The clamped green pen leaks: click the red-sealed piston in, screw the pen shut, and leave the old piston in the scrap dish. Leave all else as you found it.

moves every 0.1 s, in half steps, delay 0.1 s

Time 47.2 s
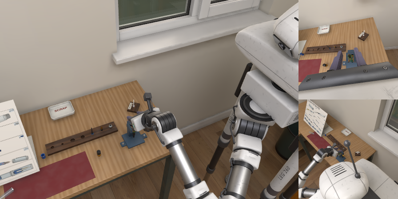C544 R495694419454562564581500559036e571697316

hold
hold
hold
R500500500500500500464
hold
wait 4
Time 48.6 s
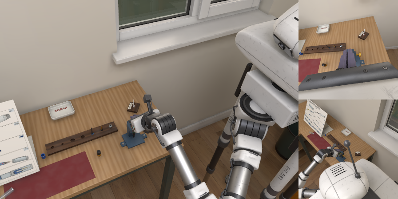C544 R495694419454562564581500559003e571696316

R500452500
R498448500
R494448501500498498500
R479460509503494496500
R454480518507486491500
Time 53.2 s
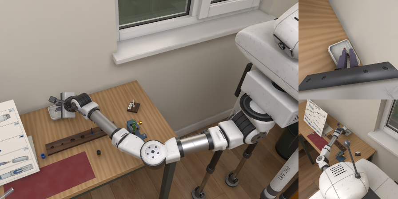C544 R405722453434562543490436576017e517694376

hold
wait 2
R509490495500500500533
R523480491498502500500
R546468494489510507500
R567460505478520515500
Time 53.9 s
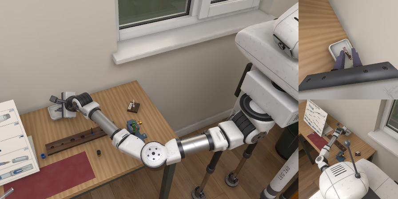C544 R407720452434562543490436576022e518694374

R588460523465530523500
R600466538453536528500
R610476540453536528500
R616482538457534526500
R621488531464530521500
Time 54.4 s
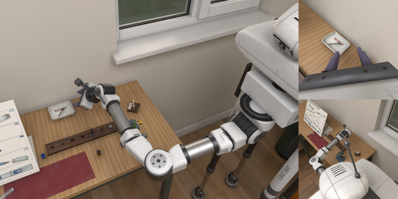C544 R430710459432562540523466591055e521688362

R624494524472522516500
R625500516479516511500e511480474
R625504512483514508500e509482479
R624506508487510506500e506488487
R624508508491508505500e505494489
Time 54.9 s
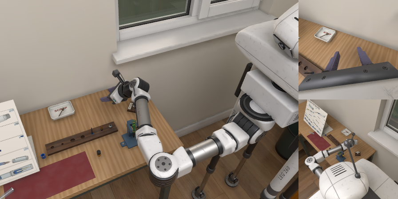C544 R463709464431562538544493590055e524682354

R618510505492506503500
R601508501
R571506501498502500500
R540506501
R518504502
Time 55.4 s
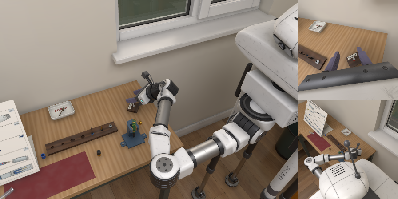C544 R490711466431561538548500588055e524682353

R510502501
R506500499
R504500499
hold
hold
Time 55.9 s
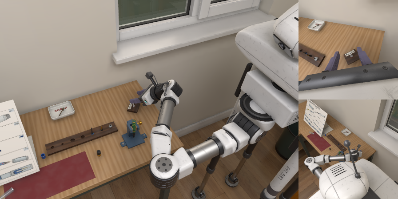C544 R494712466431562538548500588055e524682354

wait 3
R491504507
R484510514
R487522512
R493530507
R496528502
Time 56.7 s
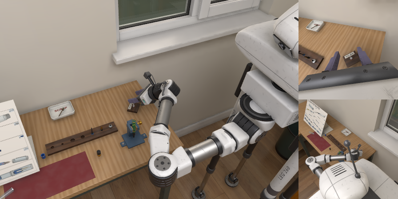C544 R491714468431562538548500588055e523684356

R498522502e500504502
R500516500
hold
hold
R500500500
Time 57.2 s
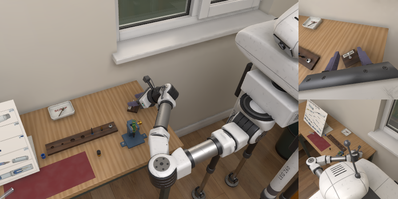C544 R491719468431562538548500588055e523686356

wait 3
R500500500500500500460
R500500500500500500460
R500500500500500500460
hold
R500500500500500500461
hold
hold
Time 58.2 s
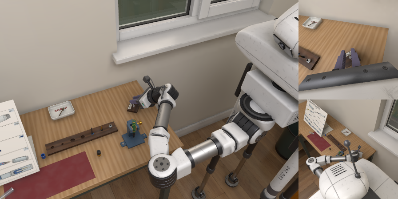C544 R491719468431562538548500588015e523686356

hold
hold
hold
R500494500
R500482500
R499466496
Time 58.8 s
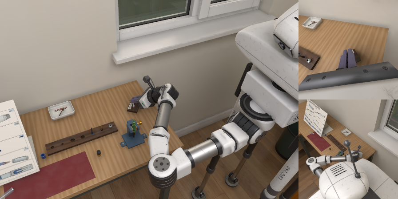C544 R491719468431562538548500588003e523686356

R499448490498502500500
R497438474498508500500
R496436456500514498500
R492436435500518498500
R490438419500520498500
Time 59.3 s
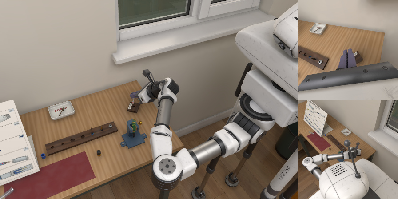C544 R490704461434562542554500584003e530677344

R490442407500524498500
R489448401500524498500
R489454399500524500500
R489460397500524502500
R487466399502524502500
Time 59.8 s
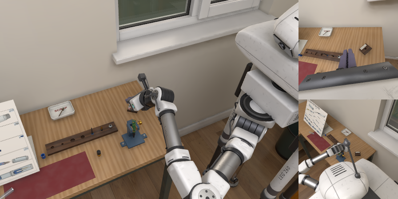C544 R488690438444563554569500572003e551674324

R488470409502520502500
R493478430502516502500
R497488458500510500500
R497496478
R499498490500502500500
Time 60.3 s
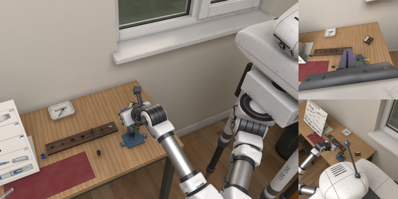C544 R486683416453562563580500560003e568680315

R499498494
hold
R500500498
hold
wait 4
R509502505
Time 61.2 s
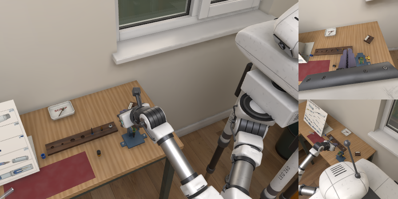C544 R485683415453562564580500560003e568681315

R522502511
R535500518
R541502519
R534508516500502500500
R522512511
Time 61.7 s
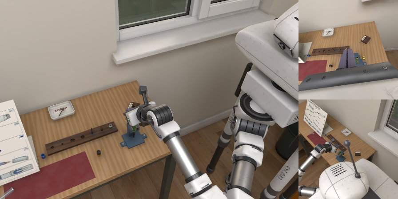C544 R492683418453562563580500560003e571680314

R511514505
R502514502e502512500
R500514500e502514500
R500512500e502508500
R500506500e498504502
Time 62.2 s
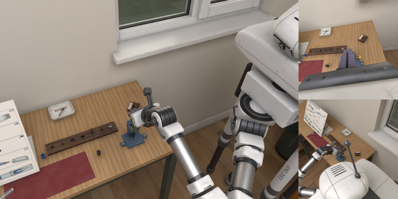C544 R495687419454562564581500559003e572682313

hold
hold
R500500500
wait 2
R500510500
R500522500
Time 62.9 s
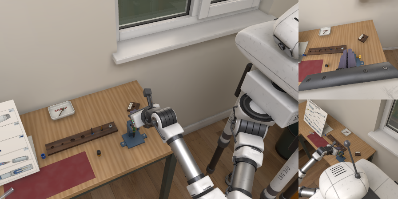C544 R495688419454562564581500559003e572683314

R500530500
R500530500
R500526500
R500522500
R500518500
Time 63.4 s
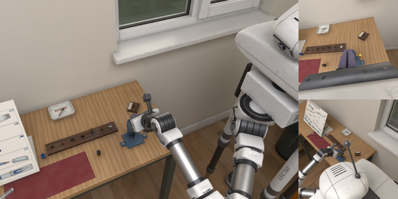C544 R495695419454562564581500559003e573687313

R500520500
hold
R500520502
hold
hold
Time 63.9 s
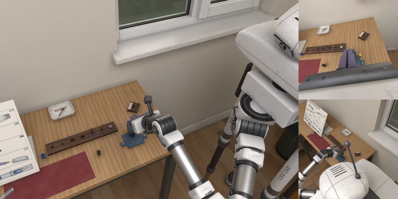C544 R495695419452560564581500559003e575689313

R498512502
R498504502
R498500502
R500498502
hold
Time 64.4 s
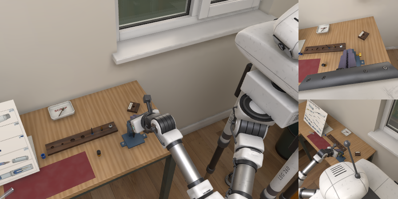C544 R495695419454562564581500559003e574688313

hold
hold
R500496500500500500519
hold
hold
hold
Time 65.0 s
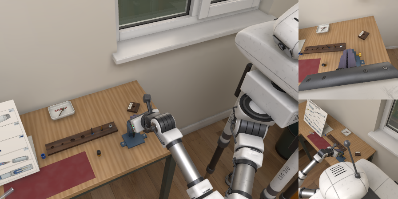C544 R495695419454562563581500559004e573687313

hold
hold
R500502500
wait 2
R503486496500500500518
R504472487500498498500
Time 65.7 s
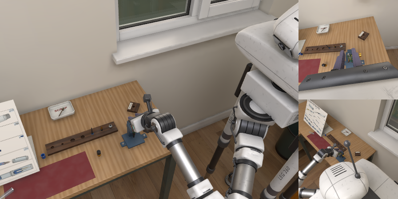C544 R495695419454562563581500559022e573687313

R498466470496494488500
R484474456493488477500
R463498448489478463500
R447528446486468453500
R433556452479458446500
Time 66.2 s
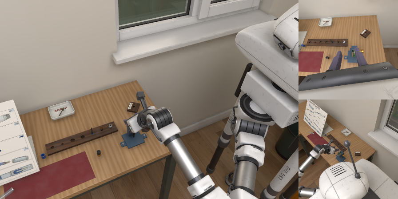C544 R492689411459572556574490567040e572677313

R426572459474450443500
R421582466469444444500
R421584470465442450500
R428580473464444458500
R437572478465448466500
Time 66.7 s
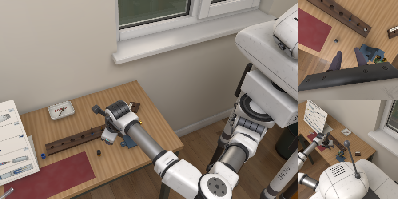C544 R472708400484596523528482594040e549658327

R456552486475464477500
R473530493484480488500
R487516496491490495500
R494510499496494499500
R496506501498498498500
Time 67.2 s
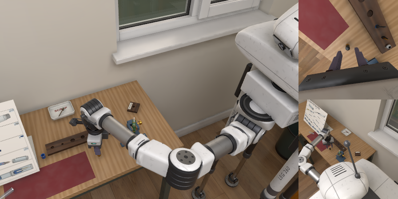C544 R462719397500600501497499600040e534656342

hold
R498500500498500500500
hold
R500500500
hold
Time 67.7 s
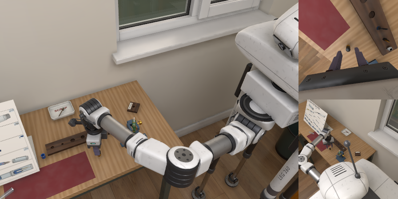C544 R461720397500600499496501600040e533656343

hold
R500512500
R500522500
R500532500
R500534500
R502532500
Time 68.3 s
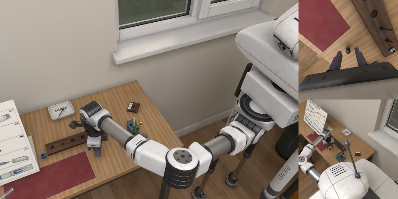C544 R461724397500600499496501600040e533658343

R502526500
R500514500
hold
R500500500
hold
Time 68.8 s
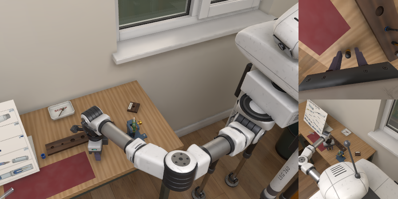C544 R461729397500600499496501600040e532660343

R500500500502500500460
hold
hold
hold
hold
hold
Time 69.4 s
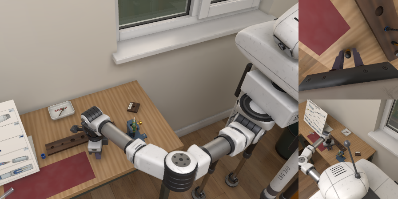C544 R461729397500600500496500600020e533661342

hold
hold
R500498500
R500484500
R502466500498496500500
R515442508498478500500
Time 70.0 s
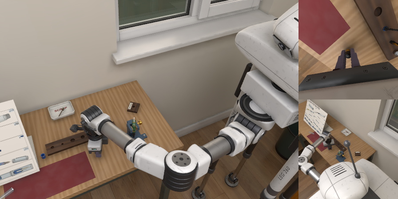C544 R461727397500600500495500600015e533660342

R531424518500456500500
R548416530500432500500e521448493
R564416540500412500500
R572418543500400498500
R576422545500396498500e529436502
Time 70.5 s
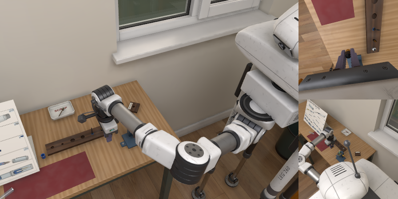C544 R473707404499600500442500581015e537647341

R577424547500394498500e520464499
R575428547500396498500e514478500
R566442542500406498500e506490501
R555460533500422498500e504490501
R537486521500448498500e504488501
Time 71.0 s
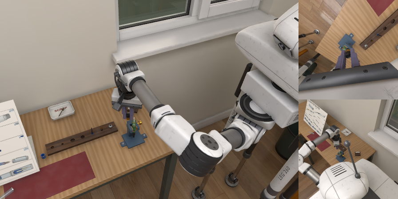C544 R492689416500600500400500504015e543637341

R520506512500472500500e504492501
R507512505
R502508502500496500500
hold
hold
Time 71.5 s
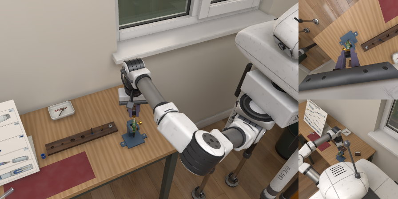C544 R496689418500600500401500485015e544635341

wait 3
R500506502
R500512502
R500514502
R500512502
hold
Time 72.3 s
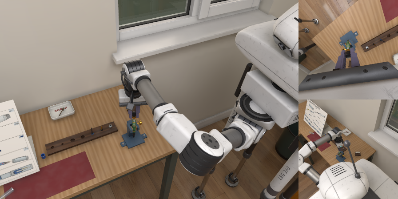C544 R496692418500600500401500485015e543636342

R500502500
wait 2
R500506500
R500512500
R500516500
R500518500
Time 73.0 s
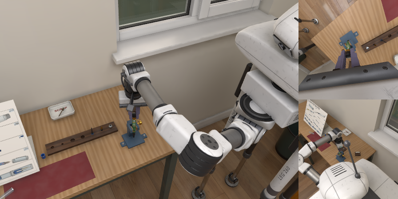C544 R496693418500600500401500485015e543637341

R500516500
R500514500500508500500
R500508500500546500500
R500506500500586498500
R500506500502606498500e483546492
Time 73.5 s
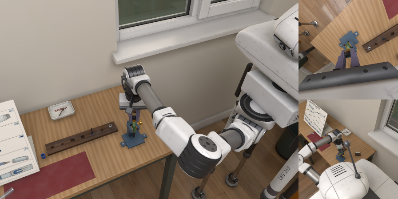C544 R496697418500600500400500498015e542639341

R498506500502610500500
R498506500502612500500
R498506502500612500500
R498506502500612500500e484544500
R498506502502612498500
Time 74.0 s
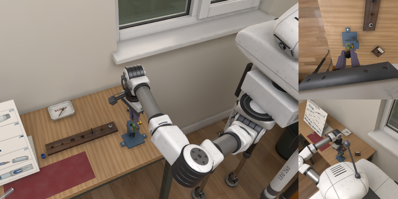C544 R496697418500600500444500583015e538649339

R498506500502612498500e494516501
R498506502502612500500e500496502
R498506502502612500500
R498506502502612500500e498508500
R498506502502612500500e500500500
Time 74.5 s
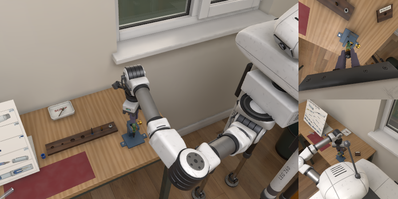C544 R496697418500600500542500591015e537654339

R498506502502612500500
R498506502502612500500e500496502
R498506502502612500500
R498506502502612500500
R498506502500612498500e498500502
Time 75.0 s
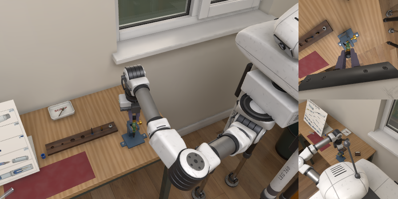C544 R496697418500600500599500512015e537654339

R498506502500612498500e500492502
R498506502502612500500e498506500
R498506502502612498500e500498500
R498506502502612498500
R498506502502612500500e498508500
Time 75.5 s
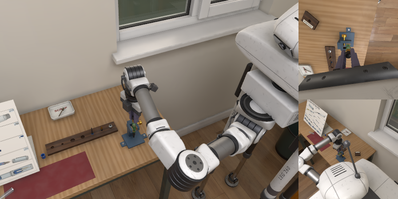C544 R496697418500600500562500422015e537654339

R500506502500612500500e500496502
R500506502500612500500
R498506502502612498500
R498504502502612498500
R498504502502604500500
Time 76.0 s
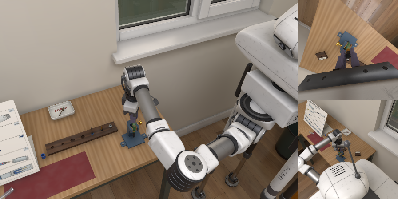C544 R496697418500600500466500406015e536656339

R498504502500566500500
R498504502500526500500
hold
hold
R498504502500500500511
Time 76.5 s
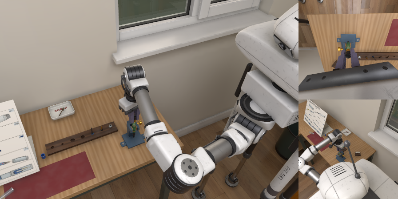C544 R496697418500600499425500434015e535660340

hold
hold
R500504500
R502500500502492500500
R500500500500456500500
R500500500500416500500e518442498
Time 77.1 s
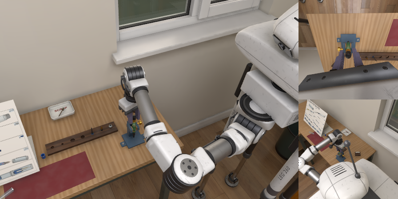C544 R496698419500600500429500429026e535659340

R500500500500394500500e524428497
R502498498500390500500
R500500500500390500500e508476501
R500500500498390500500
R500500500498392500500
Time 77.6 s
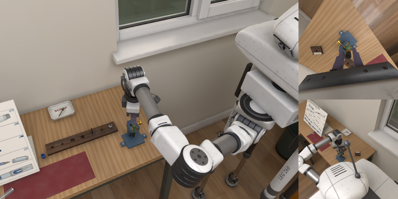C544 R496698418500600500508500400026e539648339

R500500498500392500500
R500500500500390500500e508482501
R500498500500390500500e500502500
R500500500500392500500e498508498
R500500500498392500500e496510499
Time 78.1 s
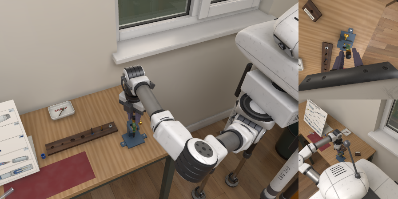C544 R496697418500600500589500454026e541643340

R500500500498390500500e498504500
R498500500500390500500e502494502
R500500500500390500500e500502500
R500498500498390500500
R500500500498392500500e498504500
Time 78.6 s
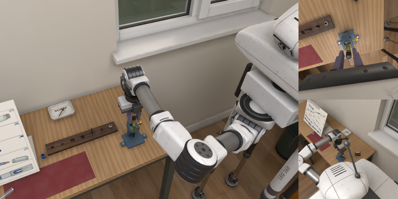C544 R496697418501600500586499550026e540644340

R500498500498392502500e500502498
R500502502500390500500e498506498
R500500500500390500500e500500500
R500500500498390500500e502496500
R500498500498390500500e500500500
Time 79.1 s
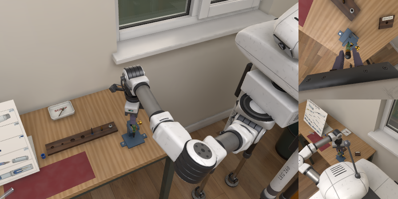C544 R496697419501600500503500600026e540644340

R500500500498392500500e502492502
R500500500500392500500e500504498
R500500500500390500500e500500500
R500500500498390500500e498502500
R500500500498390500500e500498502
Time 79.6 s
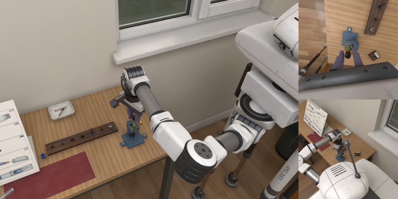C544 R496697418500600500417500556026e541643340

R500500500500398500500
R500500500500436500500
R500498500500476500500
R500500500
hold
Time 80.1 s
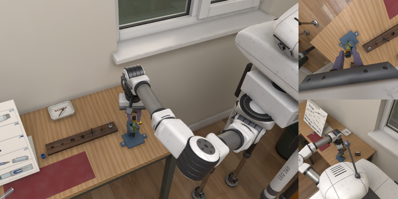C544 R496697419500600500401500490026e542640341

R500500500500500500474
hold
hold
hold
hold
hold
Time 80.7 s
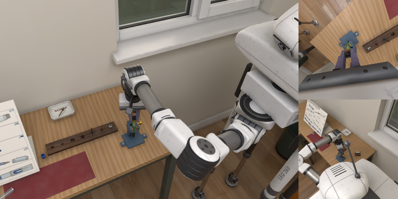C544 R496697419500600500401500490016e542640340

R500500500500508500500
R500500500500546500500e490522497
R500500500500586500500
R498500500500606500500
R498500500500610500500
